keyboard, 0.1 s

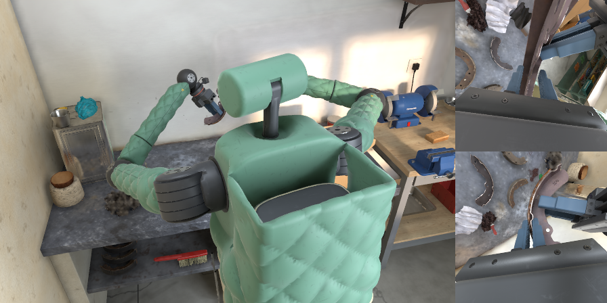R -34 797 1523, -62 79 3, -76 -58 -30, 7. L -77 808 1497, 59 81 -2, 63 -47 -62, 31. Base. Camera 1209, -2 57 82, 100 4 0

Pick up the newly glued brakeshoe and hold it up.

R> x7
